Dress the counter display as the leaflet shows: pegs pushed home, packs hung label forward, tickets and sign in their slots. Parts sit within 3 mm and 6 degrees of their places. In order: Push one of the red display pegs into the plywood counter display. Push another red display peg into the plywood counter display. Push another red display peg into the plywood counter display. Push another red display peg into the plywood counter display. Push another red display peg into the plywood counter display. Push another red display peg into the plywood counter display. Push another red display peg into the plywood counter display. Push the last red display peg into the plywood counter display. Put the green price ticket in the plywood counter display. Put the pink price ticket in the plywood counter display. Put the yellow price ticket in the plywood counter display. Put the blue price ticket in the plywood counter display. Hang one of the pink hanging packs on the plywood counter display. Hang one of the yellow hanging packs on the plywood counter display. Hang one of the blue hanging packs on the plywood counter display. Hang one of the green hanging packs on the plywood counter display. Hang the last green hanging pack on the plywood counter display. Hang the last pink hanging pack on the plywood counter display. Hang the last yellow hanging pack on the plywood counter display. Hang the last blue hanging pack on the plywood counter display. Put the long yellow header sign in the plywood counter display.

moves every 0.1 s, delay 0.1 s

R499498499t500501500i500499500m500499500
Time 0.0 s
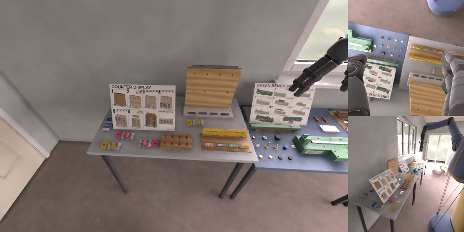C545 R631580365500600500400500493152t500408677i515590678m485590678e663465262

R489498500t500509500i500491500m500491500
R475499502t500512500i500488500m500488500
R466499504t500511500i500489500m500489500
R465498505t500509499i500490499m500490499
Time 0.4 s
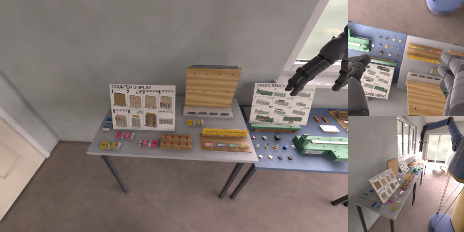C545 R622580367500600500400500493136t500419677i515579679m485579679e660463267

R475498503t500507499i500489499m500489499
R489499500t500506500i500489500m500489500
Rt500506500i500488500m500488500
R500498498t500507500i500488500m500488500
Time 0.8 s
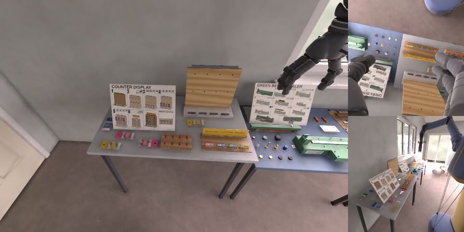C545 R617580368500600500400500493116t500427677i515566678m485566678e658462269

Rt500508500i500488500m500488500
Rt500508500i500488500m500488500
Rt500509500i500488500m500488500
R497497498t500509500i500488500m500488500
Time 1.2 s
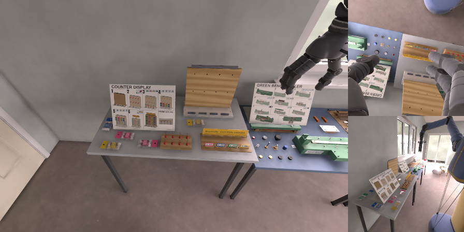C545 R616580368499600500400500493092t500437677i515551678m485551678e658462269

R497497498t500509500i500488500m500488500
Rt500509500i500488500m500488500
Rt500509500i500488500m500488500
Rt500511500i500488500m500488500
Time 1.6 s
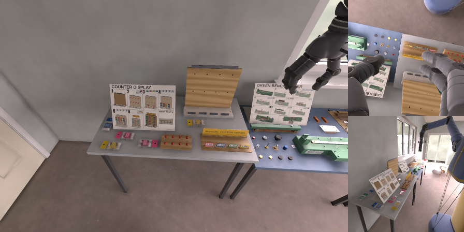C545 R616580368499600500400499493067t500448677i515538678m485538678e658462269

Rt500512500i500488500m500488500
Rt500512500i500488500m500488500
Rt500512500i500490500m500490500 B501503499
Rt500512500i500495500m500495500 B505509495
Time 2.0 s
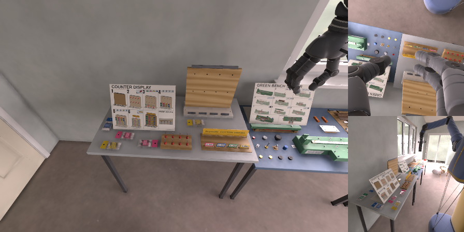C545 R616580368499600500400499493040t500462677i515524678m485524678e658462269

Rt500512500i500496500m500496500 B509517491
Rt500512500 B513524487
Rt500503499i500496499m500496499 B516531484
Rt500502500i500499500m500499500 B520538481
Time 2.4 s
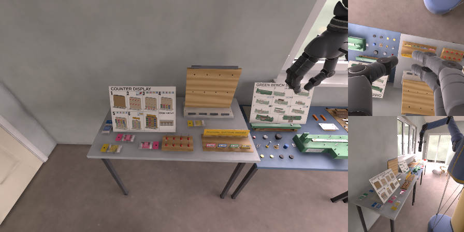C545 R615580368499600500400499493023t500475677i515520678m485520678e657461270

Rt500503499i500498499m500498499 B524544478
Rt500510497i500494498m500494498 B527549475
R499499499t500504500i500501500m500501500 B529554472
Rt500503499i500498499m500498499 B531557470
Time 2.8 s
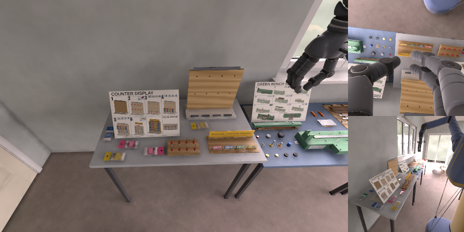C545 R615580368499600500400499493013t500481675i515516677m485516677e657462270

Rt500498502i500504501m500504501 B532560469
B533561469
B534562468
B533562468
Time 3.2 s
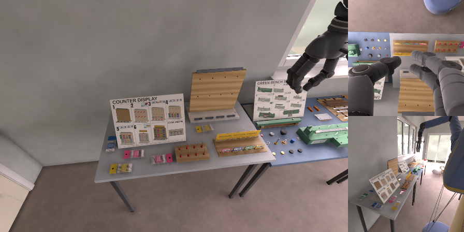C545 R616580368499600500400499493018t500479676i515519677m485519677e661462270

B532561469
B532558470
R499498498 B531555471
B528551474
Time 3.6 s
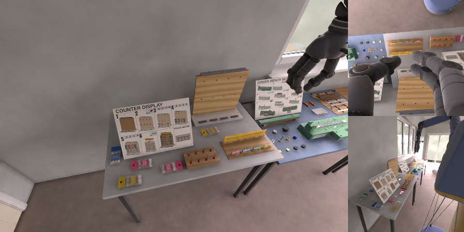C545 R616580368499600500400500493019t500479677i515520678m485520678e659462269

B525546476
B521541479
B518535482
B515528486
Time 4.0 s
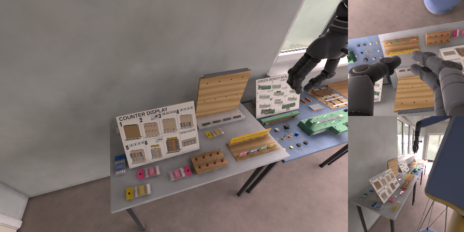C545 R617580368500600500400500493019t500479677i515520678m485520678e659462269

B511520490
B506512494
hold
hold
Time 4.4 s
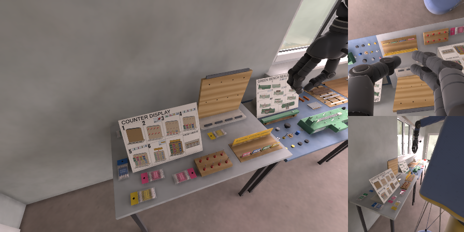C545 R617580367500600500400500493019t500479677i515520678m485520678e660462268

hold
hold
hold
hold
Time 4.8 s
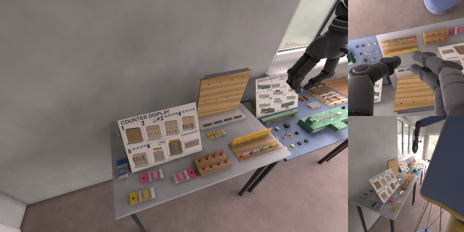C545 R616580368499600500400499493019t500479677i515520678m485520678e658462269

hold
hold
hold
hold
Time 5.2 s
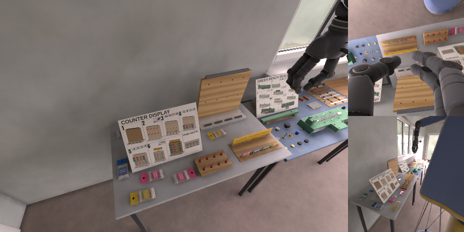C545 R616580368499600500400499493019t500479677i515520678m485520678e658462269

hold
R500499498
R502499497500501500500
R503499497501502500500
R503499497501502501500
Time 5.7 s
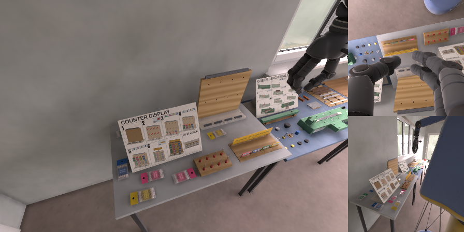C545 R617580367499600500400499493019t500479677i515520678m485520678e659462269

R504499496501502501500
R506500496500502501500
R506501495500502501500e506505495
R506501495501503501500e506505493
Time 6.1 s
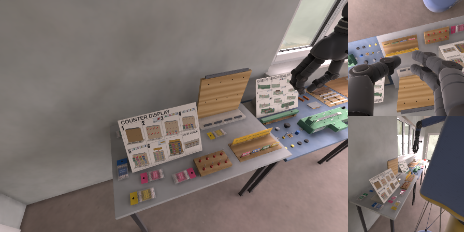C545 R619581366498600501400498497019t500479677i515520678m485520678e662465265

R507501495501503501500
R509502494501503501500
R509502494501504501500
R509503494501504501500
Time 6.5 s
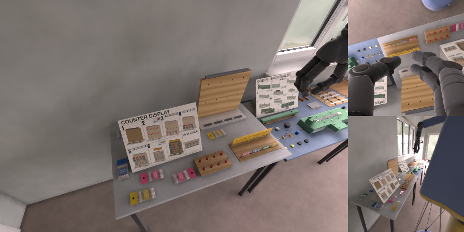C545 R623582365496600503400496502019t500479677i515520678m485520678e665468261

R509504493501504502500e510510490
R509504493501504502500e510511489
R510505492501505502500e511513489
R510506492500505502500e513515489
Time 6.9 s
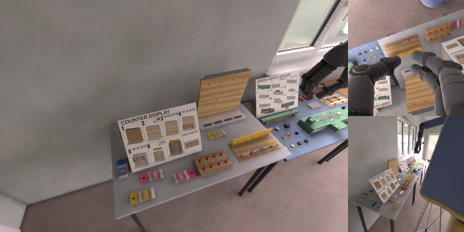C545 R628584362493600504401493508019t500479677i515520678m485520678e669472256

R510507492500505502500e513516490
R509508492501505502500e513517489
R508508492501505503500e513517488
R508509492501505503500e514519488
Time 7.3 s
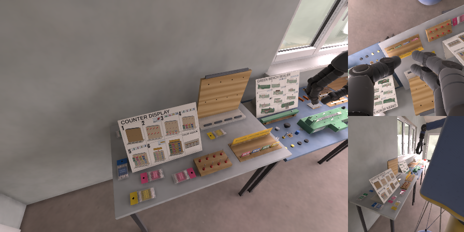C545 R633588359489599506402489516019t500479677i515520678m485520678e675478250

R508511492500505503500
R506512491500505503500
R505513492500505503500
R504513492500505504500
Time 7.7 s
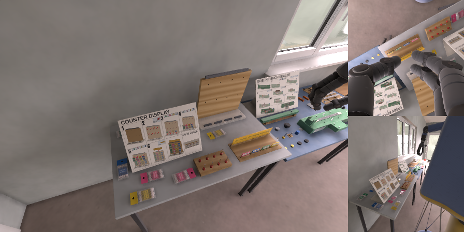C545 R636594356485599507404483523019t500479677i515520678m485520678e680487246

R503514492500505504500e514526490
R502516493501505504500e514529491
R501517494500504504500e514528491
R499517494500504504500e512527494
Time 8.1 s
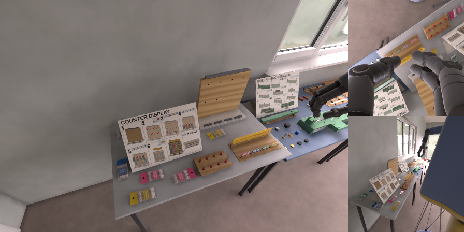C545 R638601354479597509407477530019t500479677i515520678m485520678e686498241

R497517494500504504500e511528495
R495518495499504504500e511528497
R493519496499504504500e511530498
R491519497499504504500e511530498
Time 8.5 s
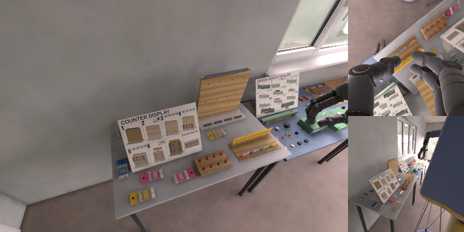C545 R637610352473596509411471536019t500479677i515520678m485520678e690510239

R490520497499503505500e510530499
R488520498499503505500e509530500
R486520499499503504500e508530502
R484519500499502504500e507530505
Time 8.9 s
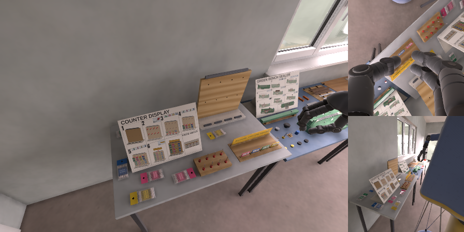C545 R632619351466594510415465541019t500479677i515520678m485520678e694523240

R482519501499501505500e506528506
R480519501499501504500e505528508
R479519501499501504500e504528509
R477517502498501504500e504527511
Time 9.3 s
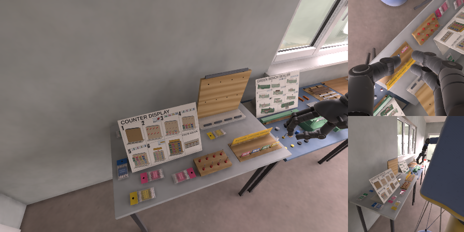C545 R624628352460591509419461543019t500479677i515520678m485520678e696536243

R475516503498501504500e503525513
R474516503499500504500e501527514
R473515504499499504500e501525515
R470515504499499503500e501524518
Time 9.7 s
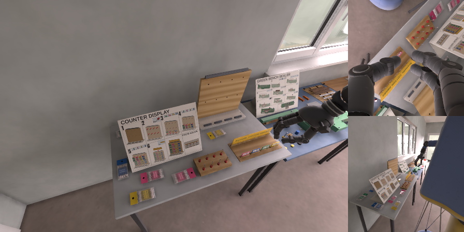C545 R614636354455589507421457544019t500479677i515520678m485520678e697548250

R469515504498499503500
R470512504498499503500
R470511504498498502500
R469510504499498502500
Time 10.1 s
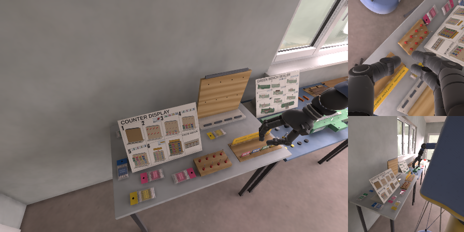C545 R601643356451587503423455544019t500479677i515520678m485520678e696558260

R469509504499498501500e496514522
R469508503499498501500e496509525
R467507504499497501500e494509527
R463507504499496501500e492511531
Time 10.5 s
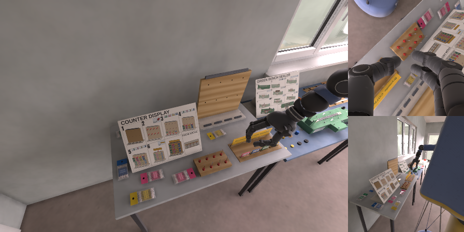C545 R590647358449586500422454543019t500479677i515520678m485520678e694563270

R462505505499496500500e490511535
R468505504499497499500e491506529
R472504502499497499500e491503527
R473502501499497499500e491502525
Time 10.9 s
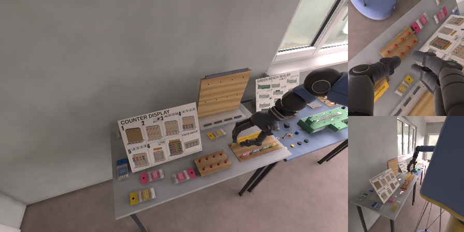C545 R576650360450586496420455540019t500479677i515520678m485520678e690566284

R474502501499497498500e490501526
R475501501500497498500e489498528
R476501501500496498500e489497526
R478501501500496497500e489497524
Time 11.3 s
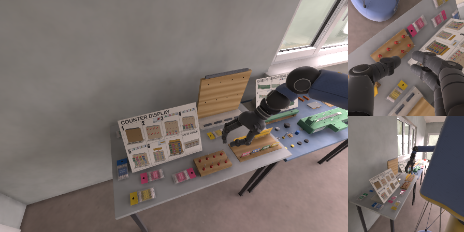C545 R565651361452587492417458536019t500479677i515520678m485520678e685566297

R479500500500497497500e488493526
R480500500500497496500e488491524
R482499500501497496500e488491523
R484499500501497496500e488490522
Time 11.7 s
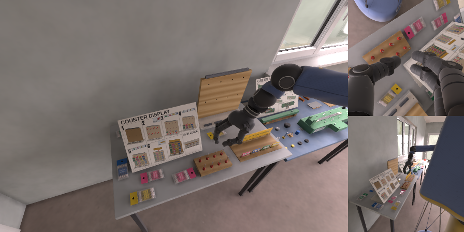C545 R556652361457590490413462532019t500479677i515520678m485520678e679562308

R486499500501497496500e488489522
R487499501501497496500e488487521
R488499501501497495500
R490498501501498495500e488485519
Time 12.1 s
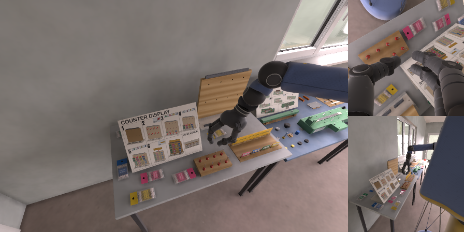C545 R551652362463592489410467527019t500479677i515520678m485520678e673558318

R492498500501498495500e489482517
R493497501501498495500e488482516
R494499501501498495500e488484515
R495498501502498495500e489483513
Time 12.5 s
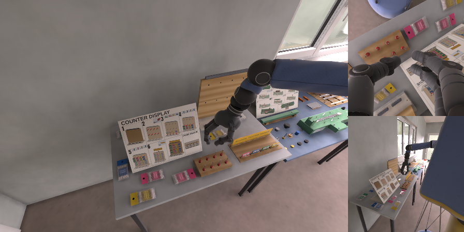C545 R548652363470595489407473524019t500479677i515520678m485520678e667549326

R496496501502498495500e489483512
R498497501502498495500e488484511
R499497502501498495500e488484511
R499496502501499495500e489484510
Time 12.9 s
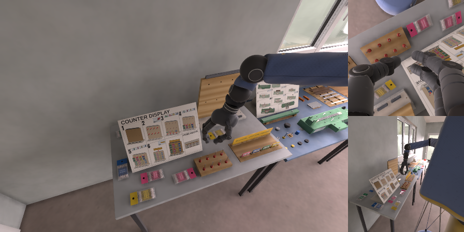C545 R547652364477597491404480520019t500479677i515520678m485520678e662541332

R499496502502499495500e489484509
R501497502502499495500e489484508
R502497502502499495500e490484507
R502496502502499495500
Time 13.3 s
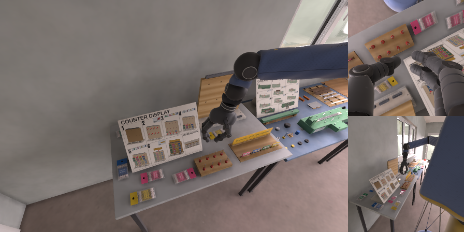C545 R548651365484599493403486519019t500479677i515520678m485520678e657534336

R502496502502500496500e493487504
R501496501502500496500e493485504
R502496501502499496500e492486504
R503496502501499496500e494488503
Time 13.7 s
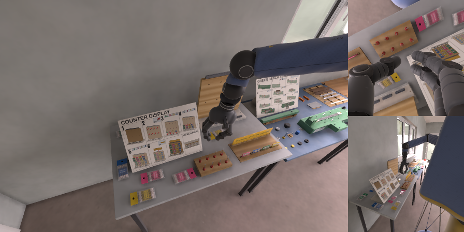C545 R549650367490599496402491518019t500479677i515520678m485520678e653528338

R502495503501500497500e494489502
R502496502502500497500e495491502
R502496501502500497500e495492502
R502496501501500497500e495492502
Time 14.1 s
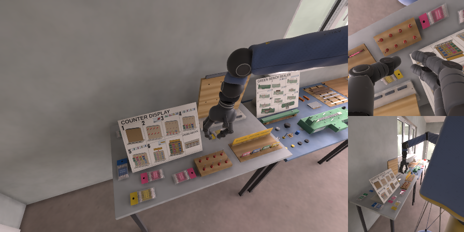C545 R551649368495600498402495517019t500479677i515520678m485520678e650523339

R502497500501500497500e497494501
R502497501e497495500
R501497501501500498500e499495500
R501497500e499497500
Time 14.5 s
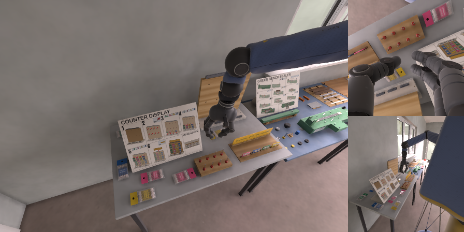C545 R553648369498600499401498517019t500479677i515520678m485520678e648519340

Re500497499
R500498499500500499500
hold
R499498500
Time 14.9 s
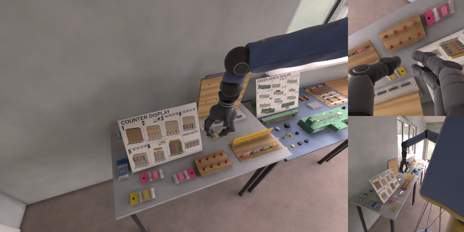C545 R553647369500600499401500517019t500479677i515520678m485520678e647518340

hold
hold
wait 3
R500499498
hold
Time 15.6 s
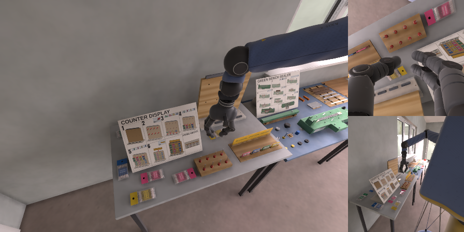C545 R553647369500600499401500517019t500479677i515520678m485520678e647518340

hold
hold
R496497494
R493497488
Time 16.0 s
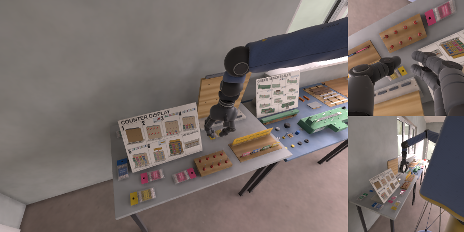C545 R553647368500600499401500517019t500479677i515520678m485520678e647518340

R489507480
R486521474
R484533471
R484539471e487525518
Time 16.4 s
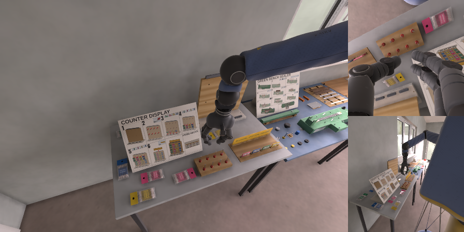C545 R548656359500600499401500517019t500479677i515520678m485520678e643523346

R486541473e485527518
R488541477
R492535484e498538509
R496527492501500501500e508540501
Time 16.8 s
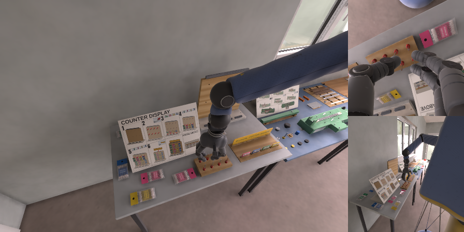C545 R543674350501600499401501517019t500479677i515520678m485520678e636536353

R498514496e510527497
hold
hold
hold
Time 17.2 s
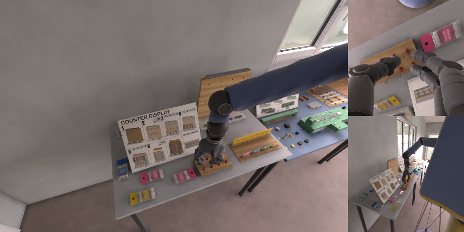C545 R542678349500600500401500517019t500479677i515520678m485520678e637542353

R500515500t500502500i500498501m500498501
R501530500t500504499i500499500m500499500
R500537500t500502500i500498500m500498500e498527503
R499534499e498525503
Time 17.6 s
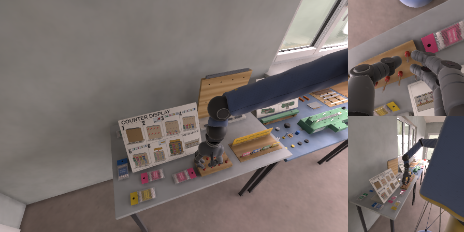C545 R543688349500600500401500517015t500481676i515519678m485519678e636550355

R499525499e500519502
R499514499
R499506498
hold
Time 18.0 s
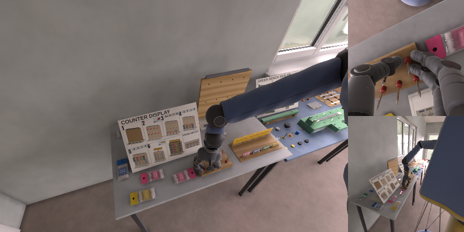C545 R543695349500600500401500517014t500481676i515518678m485518678e635555356

Rt500499501
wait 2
R499500498i500500501m500500501
R499498498t500498501
R499498498
R499498498
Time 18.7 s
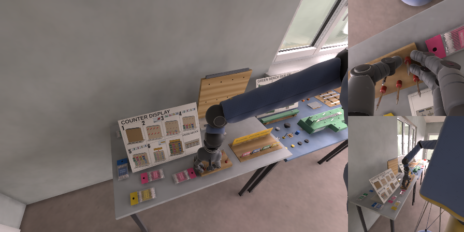C545 R543695349500600500401500517015t500481677i515518678m485518678e635555355

hold
hold
Rt500504500i500495499m500495499
Rt500506500i500494500m500494500
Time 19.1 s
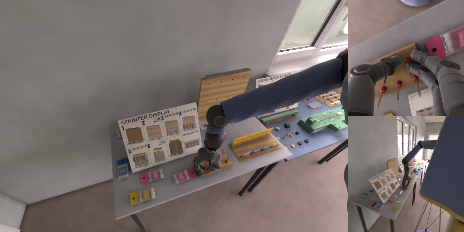C545 R543695349500600500401500517015t500480677i515517678m485517679e636555355

Ri500494500m500494500
Rt500506500i500495500m500495500
Rt500506500i500494500m500494500
Rt500501499i500499499m500498499
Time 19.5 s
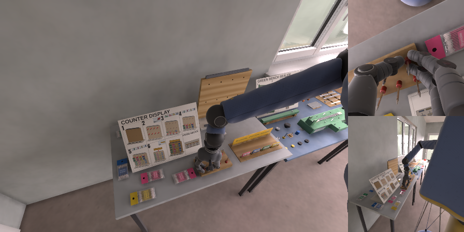C545 R543695349500600500401500517002t500487677i515511679m485511679e636555355

Rt500503498i500497498m500497498
hold
R499497499t500504499i500497499m500496499
R499486499t500504499
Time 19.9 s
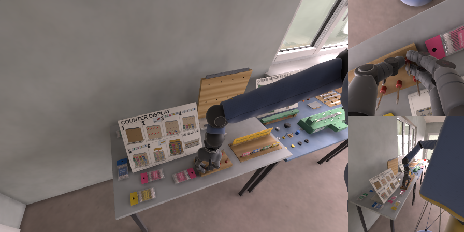C545 R543695349500600500401500517000t500487676i515510677m485510678e636555355

R500474499
R501467500505499501500
R503464504510498503500e520480484
R508461513515497505500e532479474
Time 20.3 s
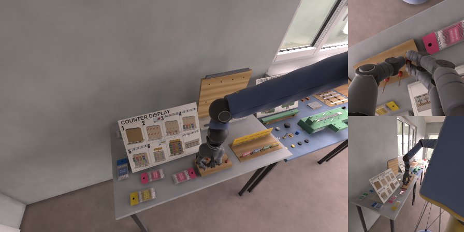C545 R544682350498600508401496516000t500488677i515509677m485510678e641547351

R512460524519496506500
R514467535522495506500
R515477543524495506500
R513485547524496506500e551523448
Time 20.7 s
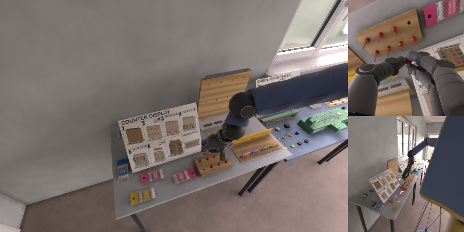C545 R549668366487592537401484506000t500488677i515509677m485510678e660545335

R511492546523497505500e545529449
R508496543522497505500e542534449
R507498539520497504500e534534452
R507500534518497504500e529532457
